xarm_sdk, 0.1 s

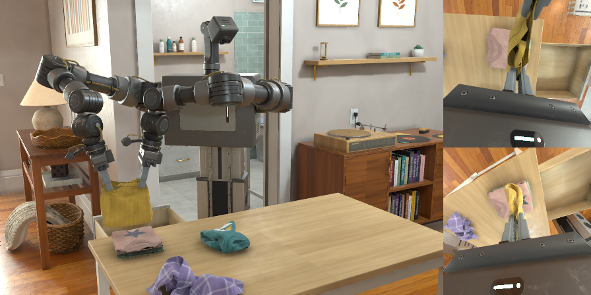R 466 -253 1013, -12 23 -97, -88 -48 -1, 6. L 414 -159 1011, 13 -22 -97, -88 -47 0, 7. Base. Camera 1815 423 1445, -96 -21 -21, -21 98 -1
right.set_servo_cartesian([465.6, -253.0, 1012.7, -179.6, 14.9, -61.2])
right.set_gripper_position(45)
left.set_servo_cartesian([413.7, -159.4, 1011.5, -179.7, -14.9, -61.7])
left.set_gripper_position(51)
base.move(0.0, 0.0, 0.0)

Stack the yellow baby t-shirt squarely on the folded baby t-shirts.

right.set_servo_cartesian([444.8, -261.4, 998.3, -179.9, 15.1, -57.5])
right.set_gripper_position(35)
left.set_servo_cartesian([385.5, -171.2, 997.7, -180.0, -15.0, -57.9])
left.set_gripper_position(33)
base.move(0.1, 0.0, 0.0)
